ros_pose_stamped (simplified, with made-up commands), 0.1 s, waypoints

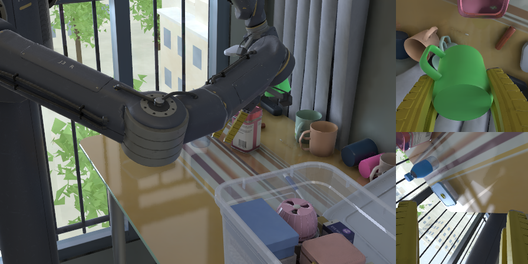R 539 45 256, -39 51 -77, -13 -86 -50, 110. L 654 451 213, 36 6 -93, -80 53 -28, 68. Camera 621 -1170 809, -11 89 -44, 99 13 1
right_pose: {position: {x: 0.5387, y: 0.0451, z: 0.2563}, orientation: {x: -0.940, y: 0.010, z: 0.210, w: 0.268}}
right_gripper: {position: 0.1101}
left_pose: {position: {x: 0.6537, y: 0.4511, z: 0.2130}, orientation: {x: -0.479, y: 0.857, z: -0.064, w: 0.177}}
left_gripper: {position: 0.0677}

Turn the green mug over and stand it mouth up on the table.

right_pose: {position: {x: 0.5315, y: 0.0659, z: 0.2595}, orientation: {x: -0.890, y: 0.095, z: 0.274, w: 0.352}}
left_pose: {position: {x: 0.6302, y: 0.4032, z: 0.2300}, orientation: {x: -0.483, y: 0.817, z: -0.225, w: 0.220}}
left_gripper: {position: 0.0603}
